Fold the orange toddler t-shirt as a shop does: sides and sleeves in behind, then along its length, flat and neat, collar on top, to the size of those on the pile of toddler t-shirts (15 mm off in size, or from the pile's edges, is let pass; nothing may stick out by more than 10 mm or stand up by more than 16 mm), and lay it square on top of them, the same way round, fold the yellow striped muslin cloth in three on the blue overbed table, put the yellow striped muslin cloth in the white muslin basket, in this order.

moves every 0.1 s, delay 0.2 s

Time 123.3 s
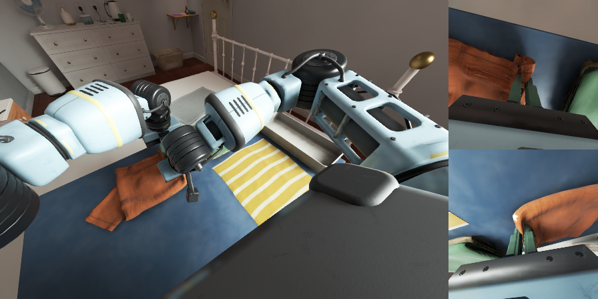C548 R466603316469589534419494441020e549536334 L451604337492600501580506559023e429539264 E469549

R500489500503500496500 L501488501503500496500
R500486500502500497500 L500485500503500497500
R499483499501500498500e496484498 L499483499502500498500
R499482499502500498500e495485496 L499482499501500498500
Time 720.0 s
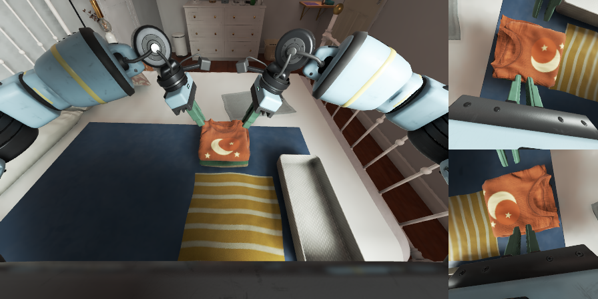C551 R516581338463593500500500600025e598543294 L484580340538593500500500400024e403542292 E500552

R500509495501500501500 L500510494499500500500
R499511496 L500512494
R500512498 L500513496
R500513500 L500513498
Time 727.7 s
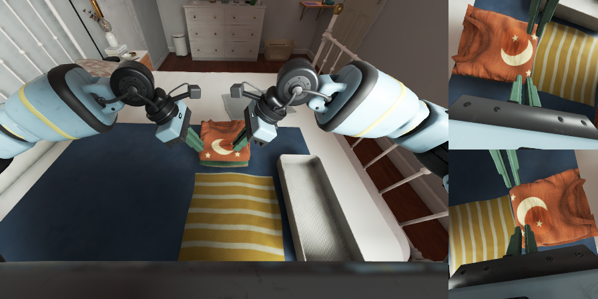C551 R508586320452588500500500600008e604551290 L484587320549587500500499400008e390550284 E500552

R499513502 L500513501
R500514502500500500503 L500512502500500500503
R500512502500500500497 L500510502500500500497e500501500
R500510502500500500496 L500508502
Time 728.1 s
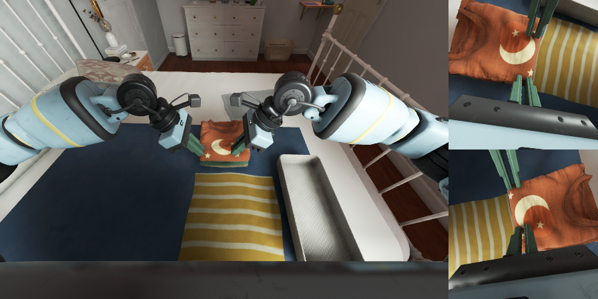C551 R508592320451587500500500600011e605553289 L485593320549587500500500400008e390553283 E500552

R500506501 L500504501500499500497
hold
L500501500500500500500
hold
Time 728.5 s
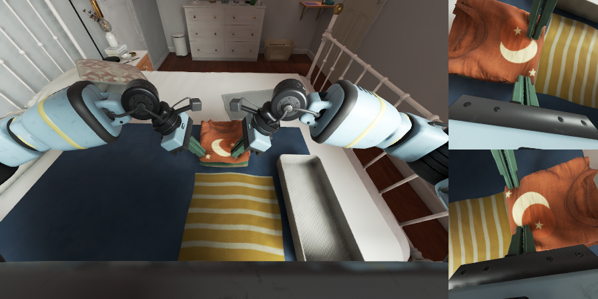C551 R508595321451587500500500600004e604555289 L485595321549587500501500400003e390553283 E500552

hold
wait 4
R500501500 L500501500
R500503500 L500502500
R500505500 L500503500
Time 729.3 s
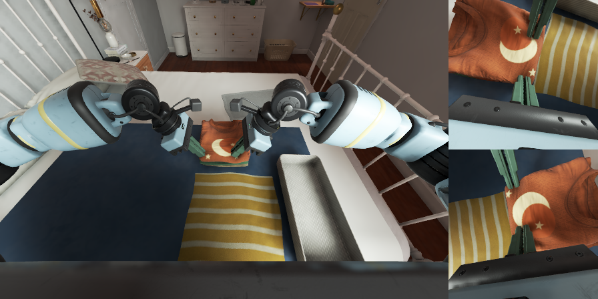C551 R508595321451587500500500600004e604555289 L485595321549587500501500400003e390553283 E500552

R500506500 L500504500
R500506500 L500504500
R500505500500500500500 L500503500
L500503501
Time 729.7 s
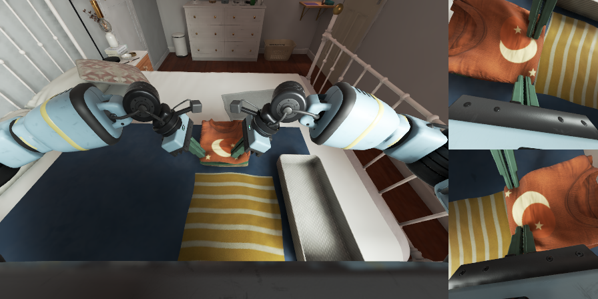C551 R508596321451587500500500600004e605555289 L485596321549587500500500400003e390554283 E500552

L500503501
L500503500
L499503500
R500506500 L499504500
L500504500
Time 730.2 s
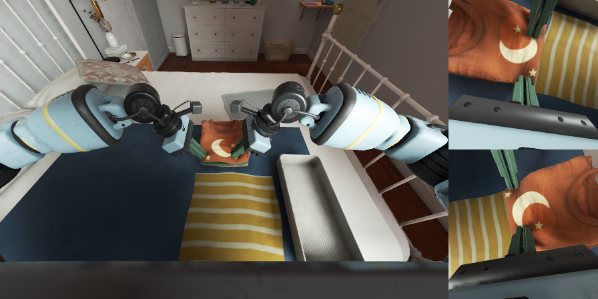C551 R508596321450587500500499600004e605555289 L485597321550587500500500400003e390554283 E500552

R500505500
L500504501
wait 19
R501501500 L500500501
R501497500 L500495501
R501492501 L501490501
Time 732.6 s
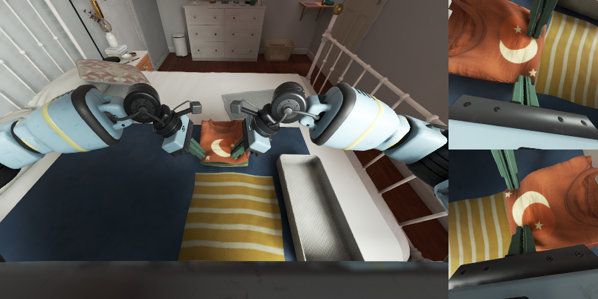C551 R507596321450587500500499600004e605555289 L485597321550587500500500400003e390554283 E500552

R500487501 L501485500
R500484500 L501483500
R502484499499499499500 L502482500
R507484500 L507483500
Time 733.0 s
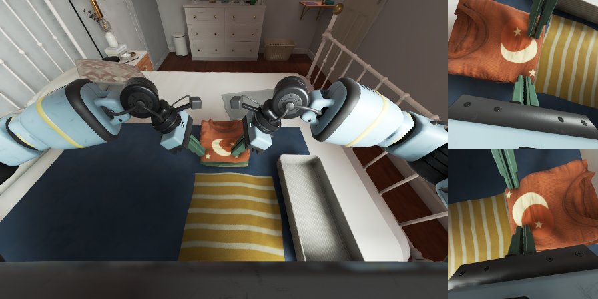C551 R508592321451587500500500600004e604553290 L485592321549587500501500400003e390552284 E500552

R511486500500500500500 L512485499
R513492499 L514491498
R514498499 L514497498
R512501499 L512502499
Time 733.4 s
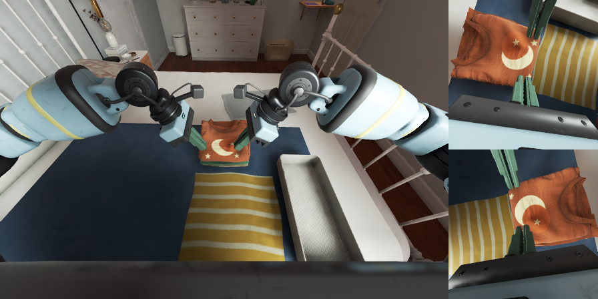C551 R511585321451587500499500600004e607550288 L488585321549587500501500400003e393549286 E500552

R510502500 L510503499
R505502500 L506502499
hold
hold
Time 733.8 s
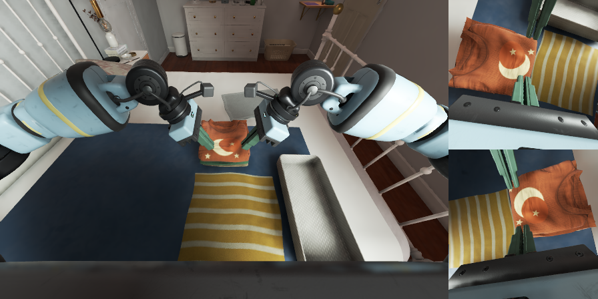C551 R516586320451587500499500600004e610551286 L493586320549587500501499400003e396549288 E500552

R500503500 L500503499
R501505501 L501506499
R501508501 L501508499501501501500
R501509501 L501509498
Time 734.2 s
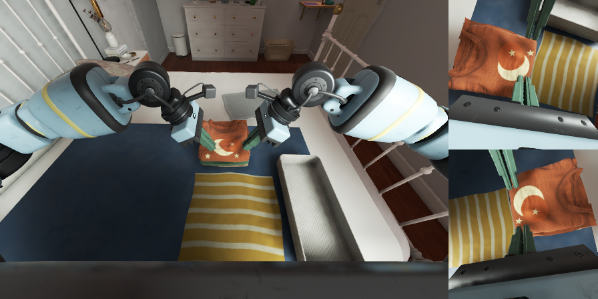C551 R516587321451587499499500600004e610551286 L493587320549587500501500400003e397550288 E500552

R501510501 L501510499
R500511501 L501511500
R500511502500501501500 L501511501
R500510502 L501510502
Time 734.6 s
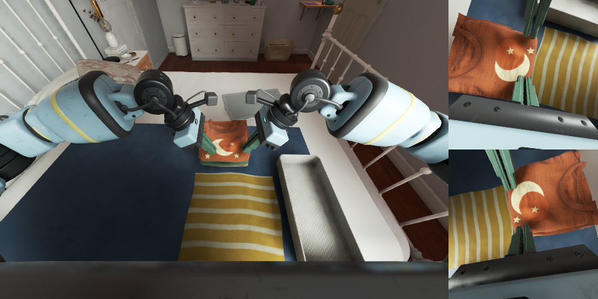C551 R516591321451587499499500600004e611553286 L494591319549587500500500400003e397552288 E500552

R500508501500500500500 L500508502
R500506501 L500507501
hold
R500502500
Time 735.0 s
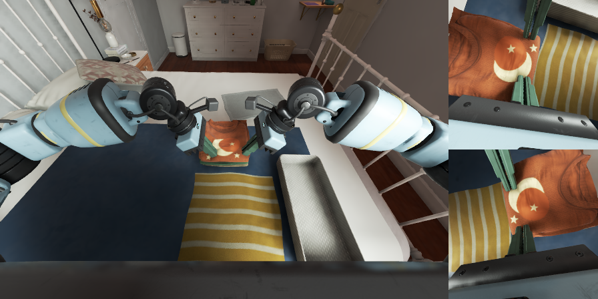C551 R516595322451587500500500600004e611555285 L494595320549587500500501400003e397554288 E500552

hold
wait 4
L500501500
R500502500 L500502501
R500504500 L500503501
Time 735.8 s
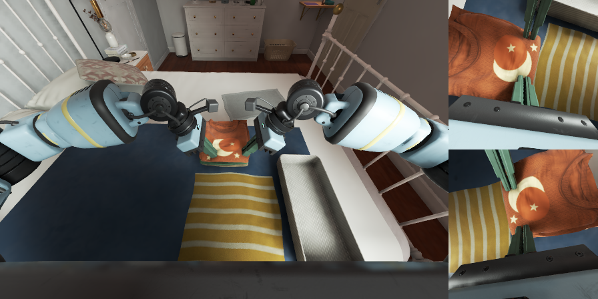C551 R516595322451587500500500600004e611556285 L494595320549587500500501400003e397554288 E500552

R500505500 L500504500
R500505500
R500505500 L500503500
R500505501 L500504500
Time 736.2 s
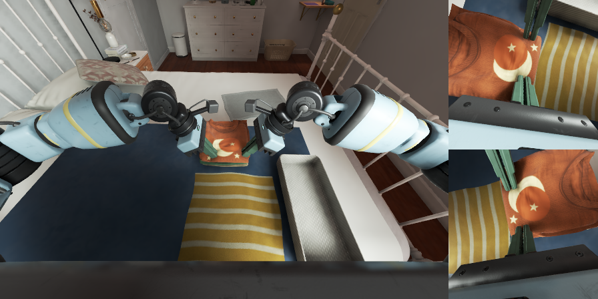C551 R516596322450587500500500600004e611556285 L494595320549587500500501400003e397554288 E500552

hold
R500505500 L499504501
hold
L499505501
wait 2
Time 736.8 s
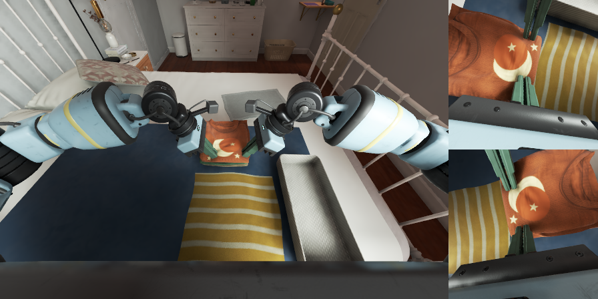C551 R516596322450587500500500600004e611556285 L494596320549587500499501400003e397555288 E500552

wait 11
R498505501
hold
hold
hold
hold
hold
hold
hold
hold
hold
R498500501 L498498501
R498494501 L497492501499499501500
R497487501 L498486501
